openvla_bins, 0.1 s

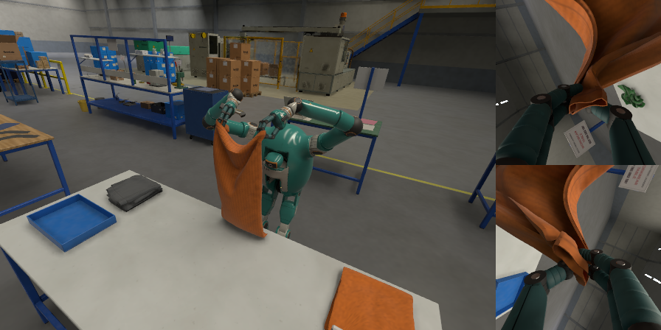R -121 -184 1074, -26 75 -61, 30 -54 -79, 0, tips 0 -4 141, 12 6 145, -12 5 145. L 57 -127 979, -67 62 -41, 48 78 39, 0, tips 0 8 145, 12 -2 145, -12 -3 148. Base. Camera 909, 5 -89 -45

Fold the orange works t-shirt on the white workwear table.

132 122 132 129 128 128 0 128 128 128 128 128 128 128 128 128 132 122 132 128 128 128 0 128 128 128 128 128 128 128 128 128 128 128 128
